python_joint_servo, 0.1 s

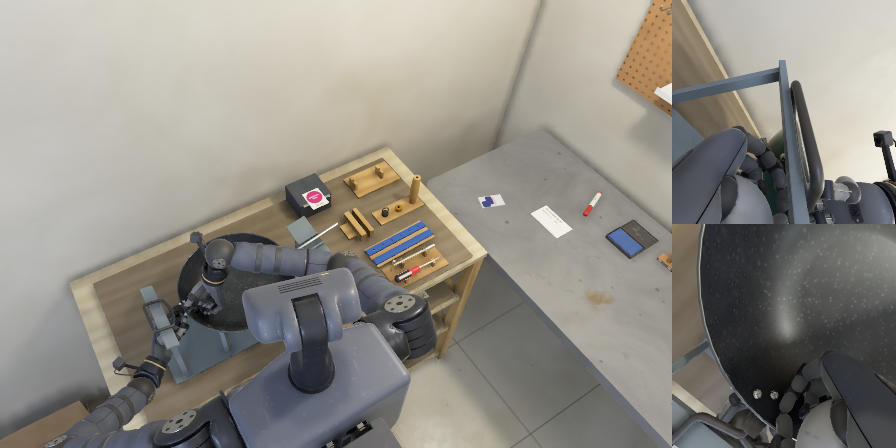R joints 55 9 -63 82 65 -83 143, 512 115 179, -11 86 -50, 8 -49 -87, 0, tips 17 36 105, 19 54 108, 6 44 67, -10 41 60, -21 41 54. L joints 45 48 -96 82 52 50 121, 513 118 176, 2 -92 38, -96 8 25, 0, tips 18 -37 106, 19 -54 108, 7 -44 66, -10 -42 59, -22 -41 53. Torso joints 775. Base. Camera -295 183 1478, 52 -34 -78, -52 -85 2
right.servo_j([0.957, 0.163, -1.096, 1.436, 1.138, -1.450, 2.495])
right.gripper.move(0.000)
right.move_thumb(0.017, 0.036, 0.105)
right.move_index(0.019, 0.054, 0.108)
right.move_middle(0.006, 0.044, 0.067)
right.move_ring(-0.010, 0.041, 0.060)
right.move_little(-0.021, 0.041, 0.054)
left.servo_j([0.788, 0.832, -1.676, 1.423, 0.914, 0.874, 2.117])
left.gripper.move(0.000)
left.move_thumb(0.018, -0.037, 0.106)
left.move_index(0.019, -0.054, 0.108)
left.move_middle(0.007, -0.044, 0.066)
left.move_ring(-0.010, -0.042, 0.059)
left.move_little(-0.022, -0.041, 0.053)
torso.move(0.775)
base.move(0.000, 0.000, 0.000)

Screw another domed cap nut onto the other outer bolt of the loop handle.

right.servo_j([0.990, 0.049, -1.005, 1.174, 1.333, -1.640, 2.675])
right.move_thumb(0.017, 0.039, 0.105)
right.move_index(0.020, 0.050, 0.105)
right.move_middle(0.006, 0.045, 0.066)
right.move_ring(-0.010, 0.042, 0.058)
left.servo_j([0.788, 0.833, -1.674, 1.427, 0.915, 0.870, 2.114])
left.move_thumb(0.018, -0.041, 0.104)
left.move_index(0.020, -0.050, 0.106)
left.move_little(-0.021, -0.041, 0.053)
